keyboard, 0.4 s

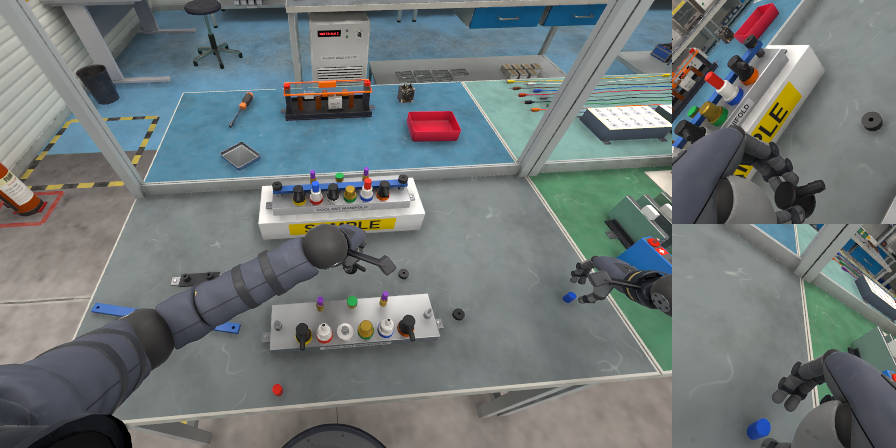R 554 636 325, 1 100 3, 26 -3 96, 33, tips 15 23 125, 24 70 125, 6 71 125, -10 40 66, -21 39 60. L 35 607 379, 0 100 1, -37 1 -93, 17, tips 16 -30 124, 24 -62 125, 6 -63 125, -10 -40 59, -21 -40 52. Base. Camera 694, 0 78 63, 100 0 0

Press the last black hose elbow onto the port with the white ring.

L> a5 r10 s46 e16 x16 thumb 0 -4 -3 index 0 2 -2 middle 0 2 -2 ring -1 -2 -2 little 0 -1 -1
